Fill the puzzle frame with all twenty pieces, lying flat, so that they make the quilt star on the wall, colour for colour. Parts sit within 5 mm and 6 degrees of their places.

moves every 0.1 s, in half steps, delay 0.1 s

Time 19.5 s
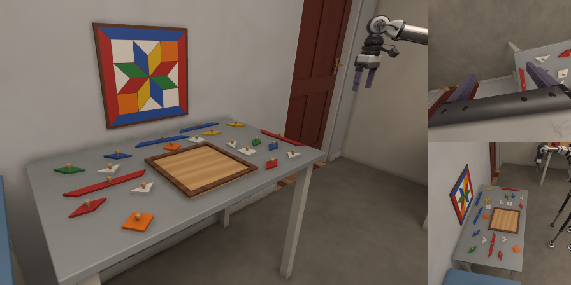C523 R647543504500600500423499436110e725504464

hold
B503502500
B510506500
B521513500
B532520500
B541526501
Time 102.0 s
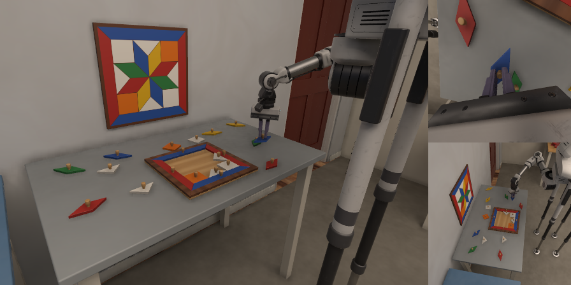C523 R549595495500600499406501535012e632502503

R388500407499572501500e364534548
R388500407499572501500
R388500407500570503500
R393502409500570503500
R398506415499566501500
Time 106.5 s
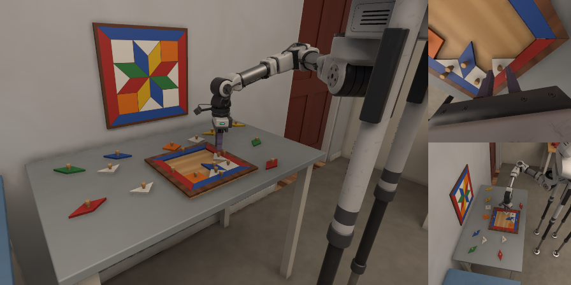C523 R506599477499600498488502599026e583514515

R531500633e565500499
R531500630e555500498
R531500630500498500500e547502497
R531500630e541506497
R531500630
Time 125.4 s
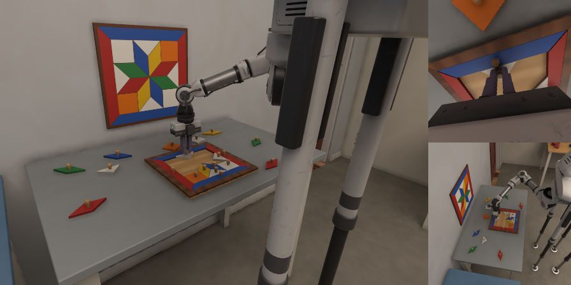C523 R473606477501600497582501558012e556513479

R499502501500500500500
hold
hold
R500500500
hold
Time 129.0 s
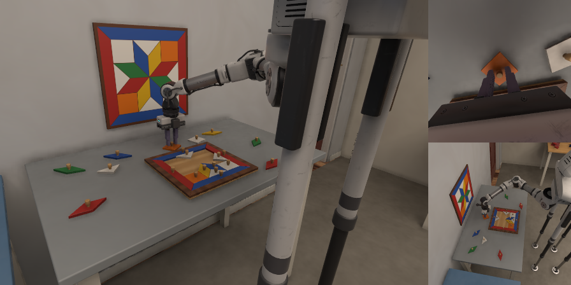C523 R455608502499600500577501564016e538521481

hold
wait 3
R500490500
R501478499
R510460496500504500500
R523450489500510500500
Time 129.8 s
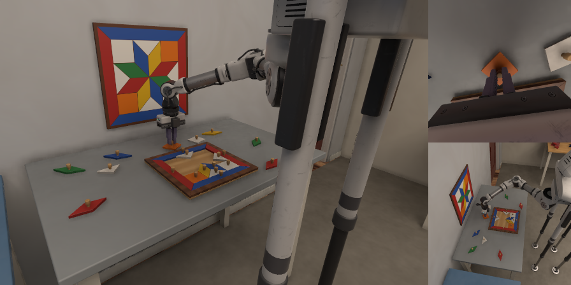C523 R455607502499600500577501564012e538520481

R546450479500520500500
R569456468500530500500
R591470456499540499500
R603484450499546499500
R605500451499546499500
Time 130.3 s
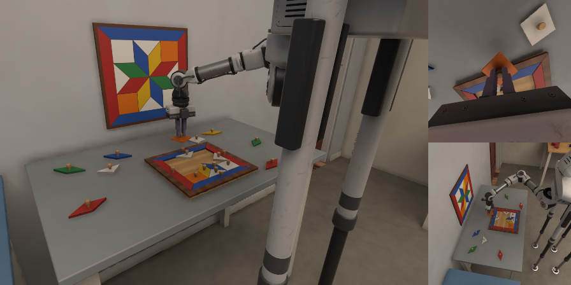C523 R468595496499600501588501547012e553510479

R595512455500542500500
R573524464500532500500
R549532476499522499500
R524532488499512499500
R509528495
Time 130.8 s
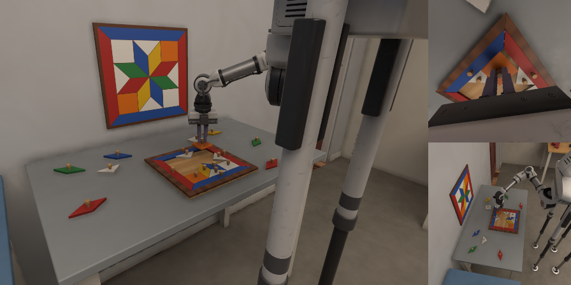C523 R489599486499600501599500516012e572506474

R503518500
R500510500
hold
hold
hold
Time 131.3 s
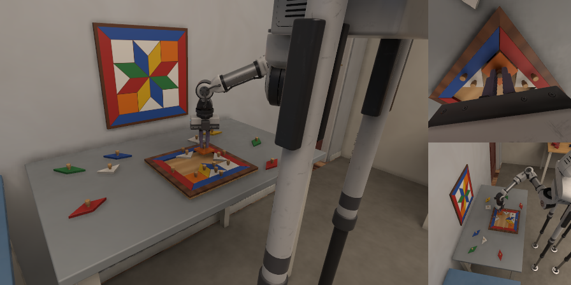C523 R490603485500600500599500514012e572508474

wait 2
R499502501
R499504501
R499506501
R500508500
R500510503
R501512507
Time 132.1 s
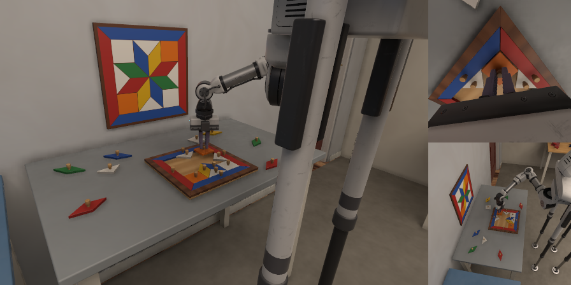C523 R490604485500600500599500514012e572509474

R501510507
R500508503
hold
hold
hold
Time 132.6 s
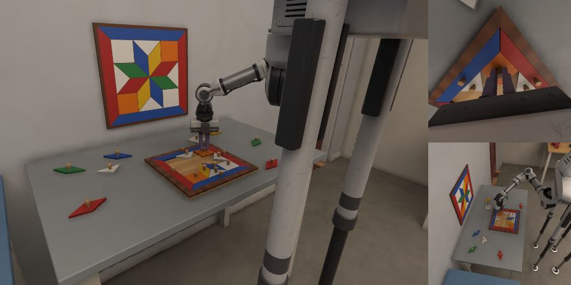C523 R490606486500600500599500514012e572510475

R501500501500500500514
hold
hold
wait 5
R499488499
R499476501
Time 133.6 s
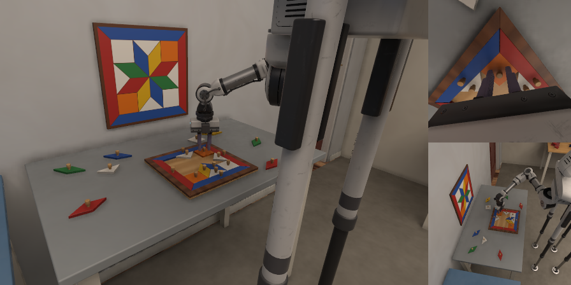C523 R491606486500600500599500514026e572510475

R497464508
R495464518500498500500
R487476545500496500500e493504504
R479490574500492500500e480518511
R473502602499490499500
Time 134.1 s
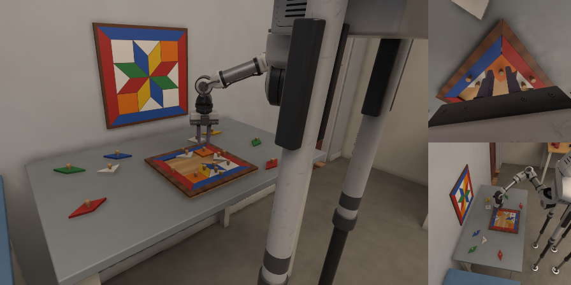C523 R489599490500600501599500515026e572507474

R469504619500490500500
R469508616499490501500
R473512605500490500500
R480512579500492500500
R487510551
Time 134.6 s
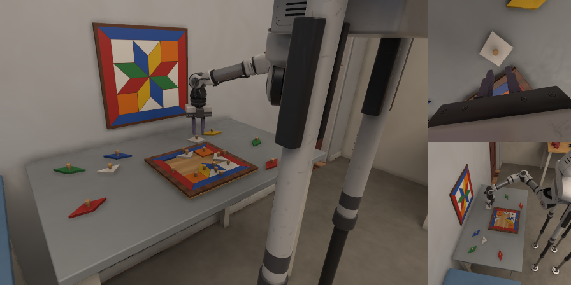C523 R482601518499600499597501524026e558515479

R495506524501498501500
R498504507
hold
hold
hold
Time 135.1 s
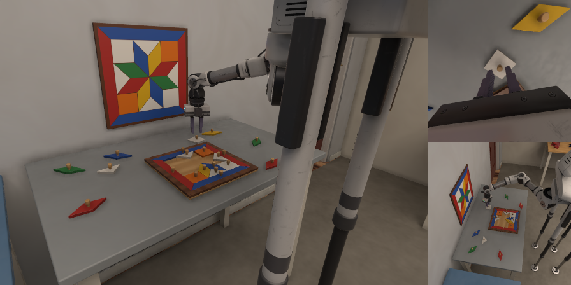C523 R480602525499600499596501526026e554518480

R499510501
R500520503501500499500
R500528500
R500528500
R500522500
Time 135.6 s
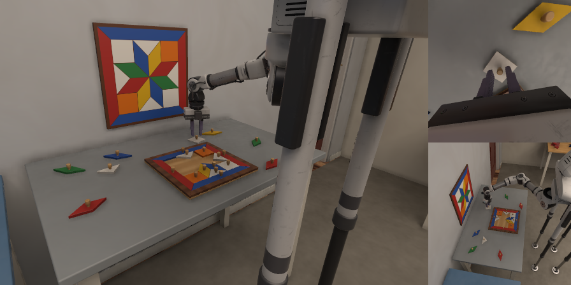C523 R480606525499600500596501526026e553519480

R500514500
hold
hold
R500500500500500500474
hold
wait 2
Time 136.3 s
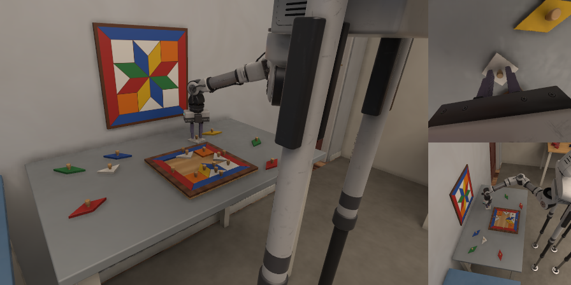C523 R480609525499600500596501526026e553521480

hold
hold
hold
hold
R500490500
R499478499
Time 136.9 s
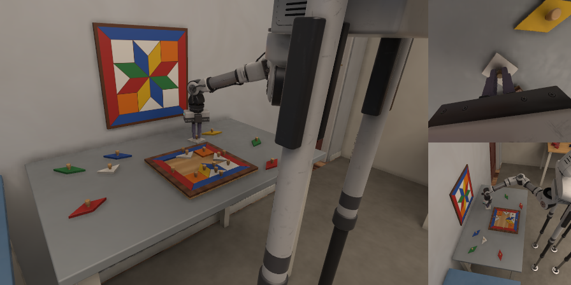C523 R480609525499600500596501526012e553521480

R495462486500502500500
R491452467500504500500
R482448434500508500500
R473452404500512500500
R467468380500516500500
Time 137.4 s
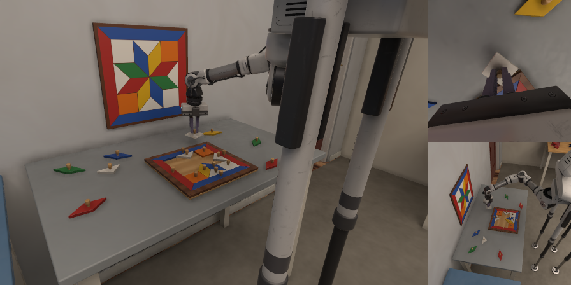C523 R477598515499600500597501522012e555514479

R462482369499516499500
R462494363497518500500
R459500363497518500500
R462508366499516501500
R464514374500516500500
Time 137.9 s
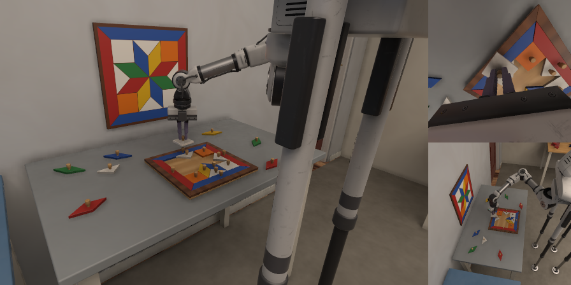C523 R468595482500600500600500507012e554506478

R473522402500512500500
R480530431499508499500
R490532463
R495526486499502501500
R500518497
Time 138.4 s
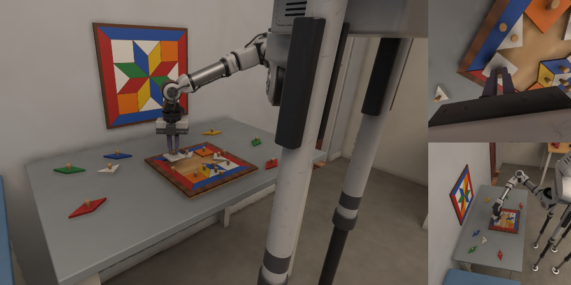C523 R463601462501600500600499500012e544507480

R501508501500502500500
hold
R499500501
hold
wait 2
R500504500
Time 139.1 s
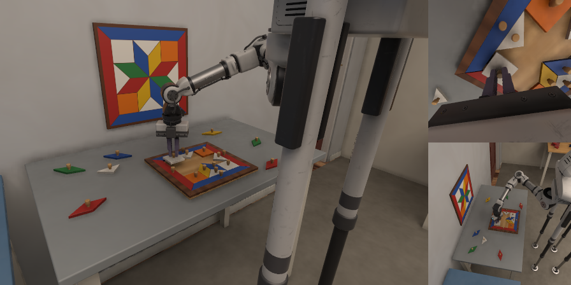C523 R463603462501600500600499499012e544509480

R500506500
R500508500
R500510500
R496512501
R493512501
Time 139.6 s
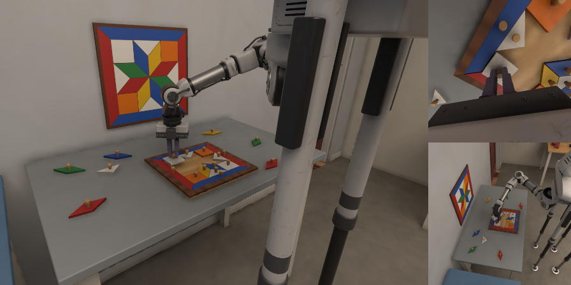C523 R463605462501600500600499499012e544510480

R493510501
R497506500
hold
R499502501
hold
hold
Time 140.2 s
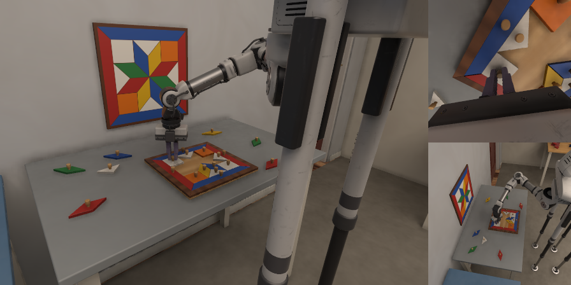C523 R462607463501600499600499499012e542511480

R499500501500500500514
hold
hold
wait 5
R500488500
R499474499
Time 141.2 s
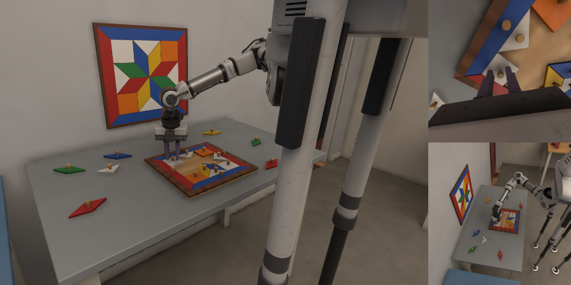C523 R462607463501600499600499499026e542511480

R492464497
R480464494
R451474486500498500500
R423488479500496500500
R392498470500496500500
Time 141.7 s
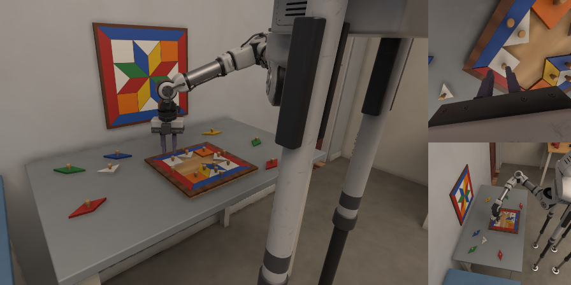C523 R458599461501600500600499499026e539508480

R375500466501496501500
R367502463500496503500
R370504463500496503500
R378508466501496501500
R392510470501496501500
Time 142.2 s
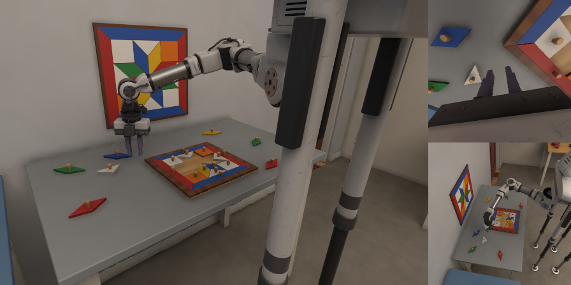C523 R427599453500600499600500503026e510513475

R419512478
R449510487499498501500
R476506495
hold
hold
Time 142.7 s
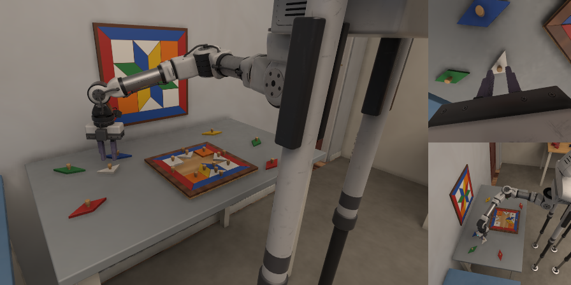C523 R409602448500600499600500505026e494518467

hold
hold
R501510501501498501500
R503520500
R501530499
R500530500501500499500
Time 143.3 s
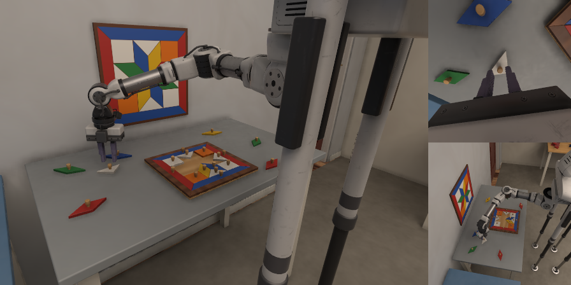C523 R409604448499600500600501506026e494519467

R500522500
R500514500
hold
hold
hold
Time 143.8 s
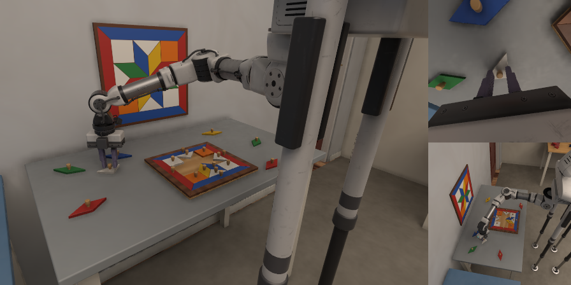C523 R409609448500600500600500506026e493521466

R500500500500500500474
hold
hold
hold
hold
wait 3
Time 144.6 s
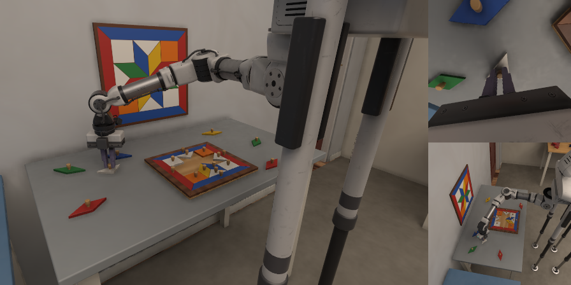C523 R409609448500600500600500506012e493521466

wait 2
R500492500
R501484501
R511470506503494500500
R524460513507486502500
R544448527513470502500e552456526
R567446536518456505500e573450533
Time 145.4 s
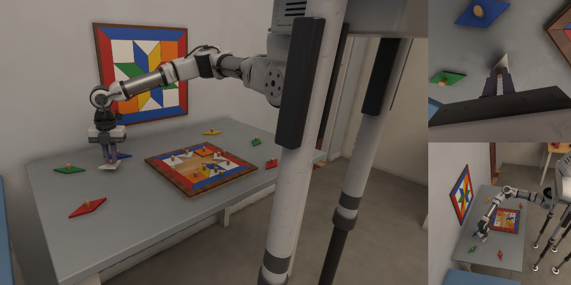C523 R411603449499600503599501511012e495517468

R586446540524444508500
R596448536527438511500
R600454527526434514500
R600464516525432515500
R599480503522432518500
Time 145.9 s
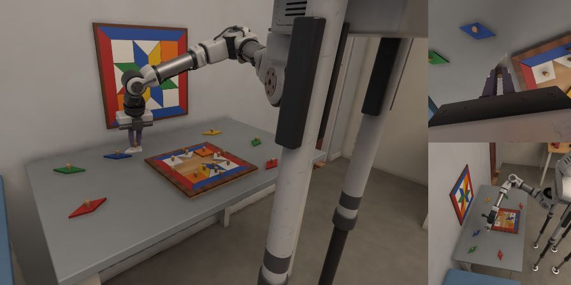C523 R433590458485597520583502556012e521502476

R599492492519432520500
R600500481515434525500
R600504469513434526500
R596520459510436526500
R586536455506442524500e639526461
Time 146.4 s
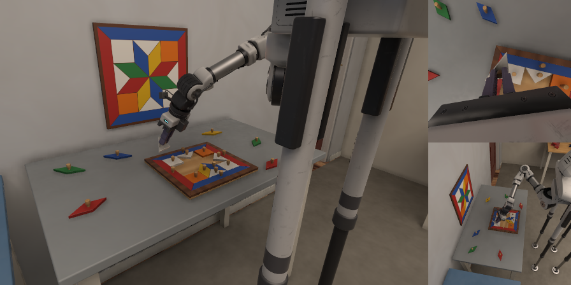C523 R458587455454587517536501593012e560497475

R565550458502454520500e599536468
R546556468501468513500e570554478
R525550482500482506500e544564489
R511538495e521550496
R503524500
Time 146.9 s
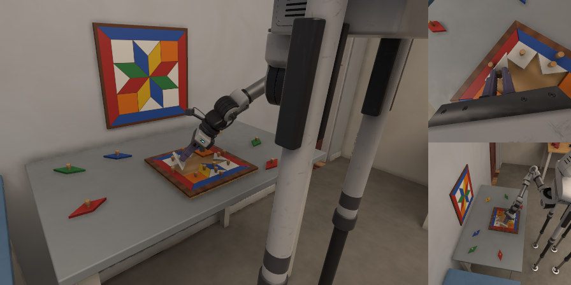C523 R473598446437578500501501600012e585508468

R500514500
hold
hold
hold
hold
hold
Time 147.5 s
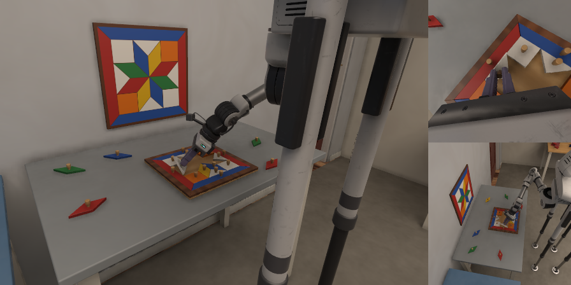C523 R473602446437578500501501600012e586512469

R500502500499502501500
R500504500497506500500
R500506500
R500508497
R499512496
R496516493e507536499
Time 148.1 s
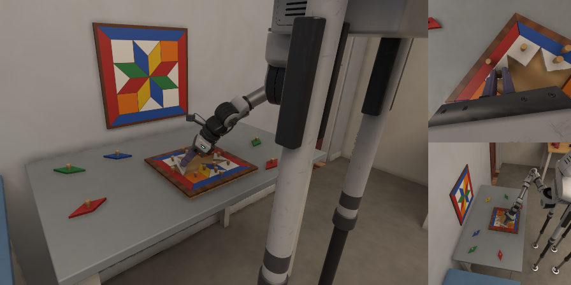C523 R473602446437578500503502600012e587515468

R496516493e509538497
R496512490e507536496
R497512491
hold
hold
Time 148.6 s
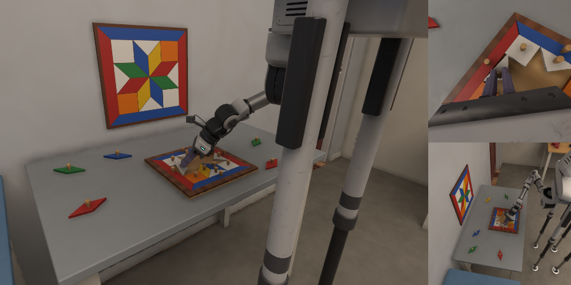C523 R473604446437578501504501600012e589520467

hold
R499502496
R502494496
R502488496
R502484496
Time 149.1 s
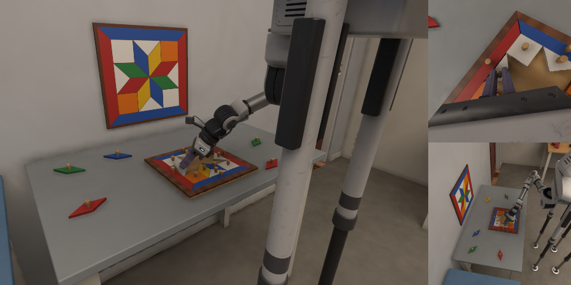C523 R473604446437578501504502600012e588521467

R500488497
R500492497
hold
hold
hold
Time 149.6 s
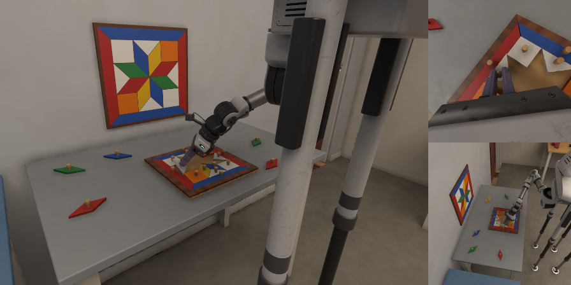C523 R473601445437578500503502600012e588518467

hold
hold
R497504500500498489500
R494506503499498479500
R491504503499498473500
R491502503498498474500
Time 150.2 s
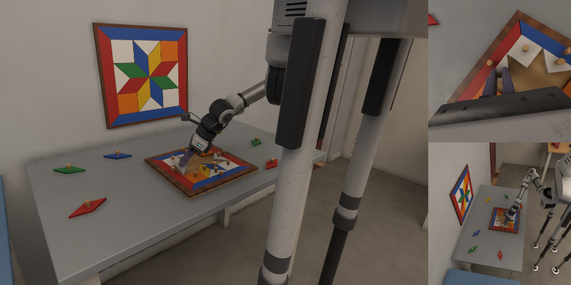C523 R472602445445584500503502600012e583514470

R496502501499498484500e443456515
R499504501
R500506500
R500510500
R499512499
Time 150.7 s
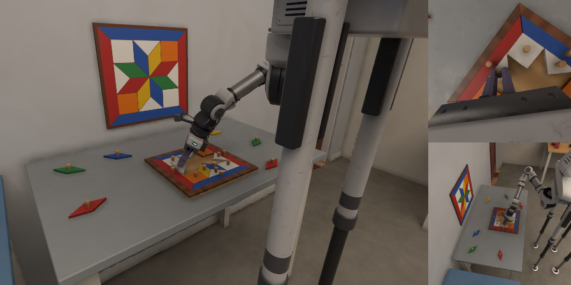C523 R471603446453588499502502600012e572506474

R496512496
R497510497
hold
R499504499500500500500
hold
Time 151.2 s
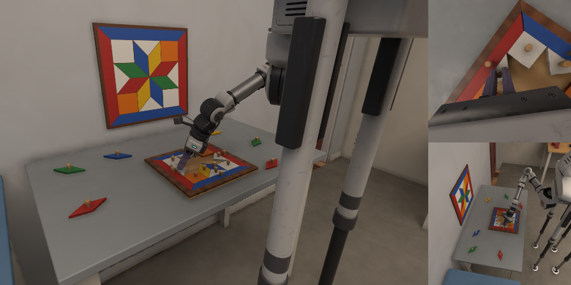C523 R471605445453588499502502600012e571509475

hold
R499504499499500499514
hold
hold
hold
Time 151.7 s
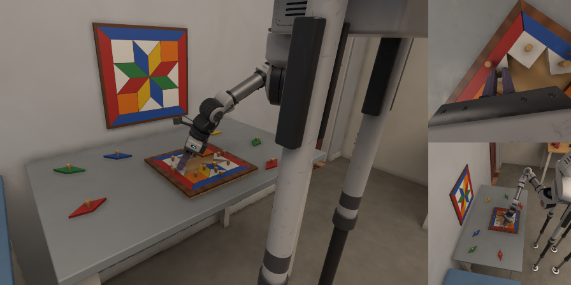C523 R471606445454589500502502600012e571509475

hold
hold
hold
hold
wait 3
R499486501
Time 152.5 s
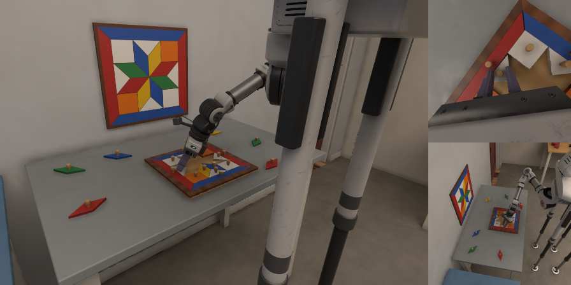C523 R471606445454589499502502600026e570509475

R497474500
R495464494
R486464485500500497500
R467474471499500493500
R445488453500500489500e406500525
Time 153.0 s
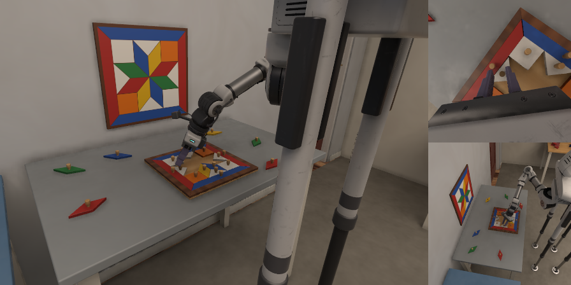C523 R470600444455589499502502600026e569504475

R424498434501502483500e360508529
R411500419499502479500e325510518
R404500412499502479500e315510501
R404500412499500479500
R404500412499500476500
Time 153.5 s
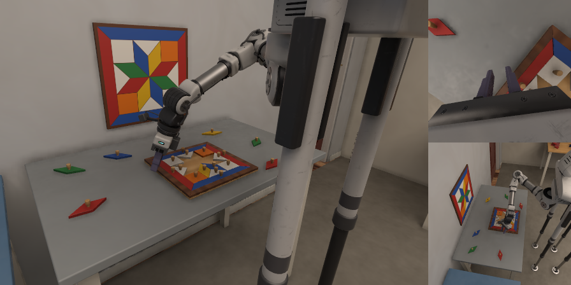C523 R451598427469595499503502600026e534505479

R404500412499502476500
R404502409501502477500
R407504412499500479500
R413508419498500480500
R426512433499500482500
